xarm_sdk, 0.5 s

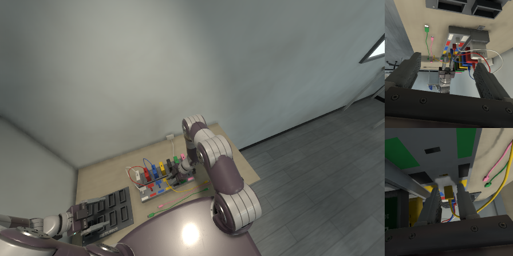R 369 -33 52, -1 70 -71, -100 -1 0, 30. L 298 281 193, 15 -67 -73, 99 8 13, 94. Base. Camera 14 -29 917, 61 -26 -75, -39 -92 0
right.set_servo_cartesian([369.1, -32.7, 51.8, -179.7, 44.5, -89.0])
right.set_gripper_position(269)
left.set_servo_cartesian([297.8, 281.4, 192.6, 169.6, 42.1, 87.8])
left.set_gripper_position(850)
base.move(0.0, 0.0, 0.0)

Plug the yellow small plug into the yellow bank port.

right.set_servo_cartesian([337.5, -87.5, 80.3, -183.7, 27.6, -89.6])
right.set_gripper_position(377)
left.set_servo_cartesian([297.9, 280.7, 192.5, 169.7, 42.1, 87.9])
base.move(0.1, 0.1, 0.0)
